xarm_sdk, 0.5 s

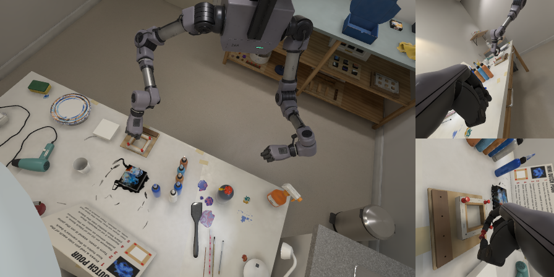R 372 -562 817, -9 -47 -88, 96 20 -21, 6, tips 15 30 108, 22 59 110, 5 44 65, -12 42 58, -28 40 53. L 520 119 886, 2 -42 -91, -3 91 -42, 0, tips 21 -44 80, 20 -45 124, 5 -44 74, -11 -40 66, -27 -38 60. Base. Camera 958 -333 1914, -45 14 -88, 4 99 14
right.set_servo_cartesian([371.8, -561.7, 817.4, -166.6, 25.4, 107.9])
right.set_gripper_position(57)
right.move_thumb(15.0, 30.1, 108.2)
right.move_index(21.9, 58.8, 109.5)
right.move_middle(5.0, 44.2, 65.2)
right.move_ring(-11.6, 41.9, 58.1)
right.move_little(-27.6, 39.6, 52.8)
left.set_servo_cartesian([520.5, 119.5, 886.5, -155.2, 0.2, -177.9])
left.set_gripper_position(0)
left.move_thumb(20.9, -43.9, 80.3)
left.move_index(20.3, -45.5, 123.9)
left.move_middle(5.0, -43.7, 74.1)
left.move_ring(-11.3, -39.7, 66.1)
left.move_little(-27.1, -37.7, 59.6)
base.move(0.0, 0.0, 0.0)

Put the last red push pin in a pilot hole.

right.set_servo_cartesian([431.0, -466.6, 812.7, -169.1, 16.2, 135.2])
right.set_gripper_position(0)
right.move_thumb(16.7, 38.5, 106.0)
right.move_index(21.9, 51.7, 106.6)
right.move_middle(5.0, 45.2, 63.2)
right.move_ring(-11.6, 42.9, 56.1)
right.move_little(-27.5, 40.1, 51.3)
left.set_servo_cartesian([520.6, 119.7, 886.5, -155.1, 0.2, -177.9])
left.move_thumb(21.0, -44.2, 80.0)
left.move_index(20.0, -46.8, 124.9)
left.move_middle(5.0, -43.7, 74.0)
left.move_ring(-11.2, -39.7, 66.1)
left.move_little(-26.8, -37.7, 59.8)
base.move(-0.1, -0.2, 0.0)
